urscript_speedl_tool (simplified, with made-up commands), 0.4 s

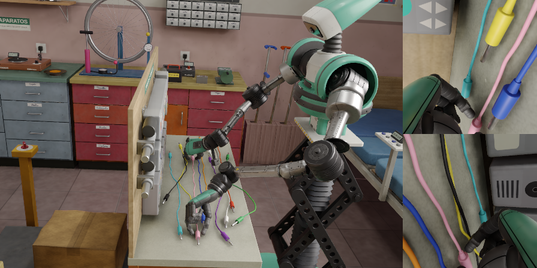R 6 757 1638, -2 73 68, -100 0 -4, 10, tips 15 29 124, 15 65 125, 6 43 75, -10 40 66, -22 39 60. L 34 755 1075, 4 73 -69, 100 0 6, 11, tips 15 -29 124, 15 -65 125, 6 -44 74, -10 -40 66, -22 -39 60. Base. Camera 1590, 2 36 93, 100 -6 0

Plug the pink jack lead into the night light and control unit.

right: speedl(in_tool([0.002, 0.002, 0.004, 0.00, 0.00, 0.00]), a=5)
right: rq_move(245)
right: set_thumb([0.001, 0.008, 0.000])
right: set_index([0.003, -0.014, 0.001])
right: set_middle([0.000, 0.000, 0.000])
right: set_ring([0.000, 0.000, 0.000])
right: set_little([0.000, 0.000, 0.000])
left: speedl(in_tool([0.003, 0.000, 0.002, 0.00, 0.00, 0.00]), a=5)
left: rq_move(247)
left: set_thumb([-0.001, -0.012, 0.000])
left: set_index([0.000, 0.014, 0.001])
left: set_middle([0.000, 0.000, 0.000])
left: set_ring([0.000, 0.000, 0.000])
left: set_little([0.000, 0.000, 0.000])
set_base([0.000, 0.000, 0.000])
